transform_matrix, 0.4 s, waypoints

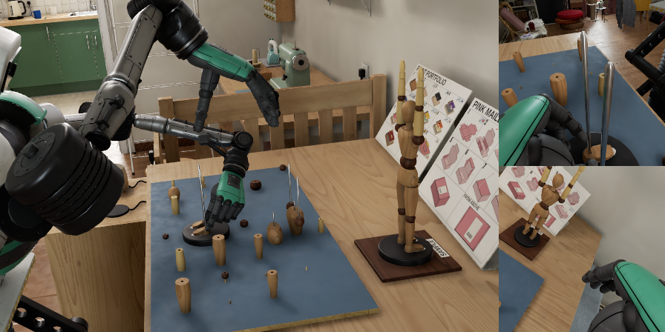R 488 -94 421, 0 -1 -100, 100 0 0, 96, tips 15 -12 123, 21 106 124, 4 106 125, -13 107 122, -28 104 102. L 444 291 55, -54 -6 -84, -4 100 -4, 12, tips 15 -28 124, 16 -66 126, 6 -44 71, -10 -41 63, -22 -39 57. Base. Camera 391 -965 679, 12 93 -36, 98 -16 -7
right matrix: 0.000 1.000 -0.001 0.488 1.000 0.000 -0.005 -0.094 -0.005 -0.001 -1.000 0.421; gripper: 0.096; thumb: 0.015 -0.012 0.123; index: 0.021 0.106 0.124; middle: 0.004 0.106 0.125; ring: -0.013 0.107 0.122; little: -0.028 0.104 0.102
left matrix: -0.840 -0.044 -0.541 0.444 -0.017 0.998 -0.055 0.291 0.542 -0.037 -0.839 0.055; gripper: 0.012; thumb: 0.015 -0.028 0.124; index: 0.016 -0.066 0.126; middle: 0.006 -0.044 0.071; ring: -0.010 -0.041 0.063; little: -0.022 -0.039 0.057
base: 0.000 0.000 0.000

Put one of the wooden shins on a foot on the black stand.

right matrix: 0.000 1.000 -0.002 0.488 1.000 0.000 -0.005 -0.094 -0.005 -0.002 -1.000 0.421
left matrix: -0.832 -0.186 -0.523 0.460 -0.142 0.982 -0.124 0.291 0.536 -0.029 -0.844 0.073; gripper: 0.020; thumb: 0.015 -0.021 0.125; index: 0.016 -0.072 0.126; middle: 0.007 -0.044 0.074; ring: -0.010 -0.041 0.065; little: -0.022 -0.039 0.059
